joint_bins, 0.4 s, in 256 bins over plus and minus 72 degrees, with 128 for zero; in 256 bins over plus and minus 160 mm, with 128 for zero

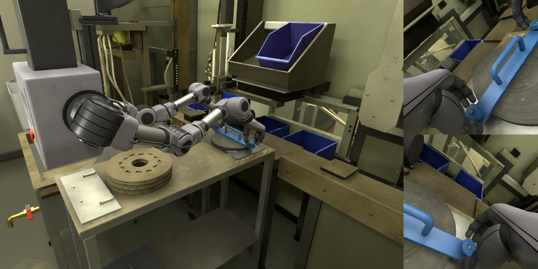R joints 54 -16 52 -23 -72 22, 737 -130 55, 0 0 -100, 98 -19 0, 35, tips 14 22 125, 23 72 126, 5 72 126, -11 40 66, -27 38 59. L joints 57 -11 53 3 -74 -15, 740 126 55, 0 0 -100, -93 38 0, 35, tips 15 -22 124, 23 -72 125, 5 -72 125, -11 -40 66, -27 -37 59. Torso joints 419. Base. Camera -131 -846 578, 57 72 -41, 79 -61 2

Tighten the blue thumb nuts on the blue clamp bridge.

129 135 135 162 126 81 94 128 128 128 128 128 128 128 128 128 128 128 128 128 128 128 124 120 128 94 132 174 93 128 128 128 128 128 128 128 128 128 128 128 128 128 128 128 128 128 128 128
